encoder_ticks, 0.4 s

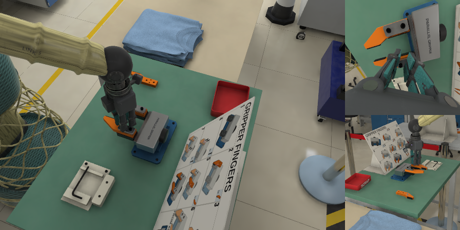R joints 144 5 30 93 -24 -59 156, 761 -12 101, 0 0 -100, 86 -51 0, 18. Torso joints 456. Camera 1060 -401 787, -21 55 -81, 92 38 2
3681,2103,2385,3101,1772,1376,3824,18,456

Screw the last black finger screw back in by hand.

3644,2169,2474,3117,1652,1340,3468,17,457
